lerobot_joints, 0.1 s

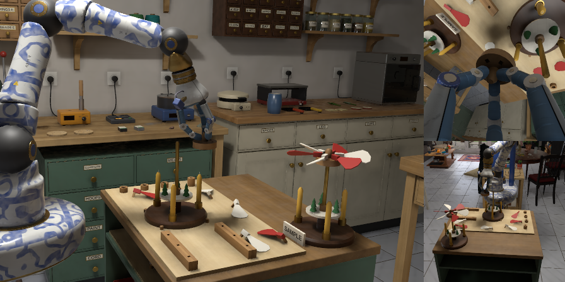R joints 117 -26 94 104 34 57 -140, 530 -43 256, 33 -6 -94, -27 95 -16, 12, tips 0 -17 147, 9 6 145, -11 7 147. Torso joints 539. Base. Camera 0 -1167 519, 43 87 -22, 90 -44 4
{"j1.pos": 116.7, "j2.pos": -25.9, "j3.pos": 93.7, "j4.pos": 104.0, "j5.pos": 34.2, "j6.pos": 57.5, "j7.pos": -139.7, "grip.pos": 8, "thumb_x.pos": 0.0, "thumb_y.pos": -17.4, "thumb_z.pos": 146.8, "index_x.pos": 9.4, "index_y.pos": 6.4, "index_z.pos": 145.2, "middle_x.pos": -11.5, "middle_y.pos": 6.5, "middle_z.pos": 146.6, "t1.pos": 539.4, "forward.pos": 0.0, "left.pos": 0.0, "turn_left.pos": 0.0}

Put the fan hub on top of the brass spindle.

{"j1.pos": 98.3, "j2.pos": -21.2, "j3.pos": 79.9, "j4.pos": 106.6, "j5.pos": 29.6, "j6.pos": 61.1, "j7.pos": -142.1, "grip.pos": 0, "thumb_x.pos": 0.0, "thumb_y.pos": -4.3, "thumb_z.pos": 140.7, "index_x.pos": 1.0, "index_y.pos": 0.7, "index_z.pos": 140.5, "middle_x.pos": 0.5, "middle_y.pos": -6.3, "middle_z.pos": 137.7, "t1.pos": 539.7, "forward.pos": 0.0, "left.pos": 0.1, "turn_left.pos": 0.0}
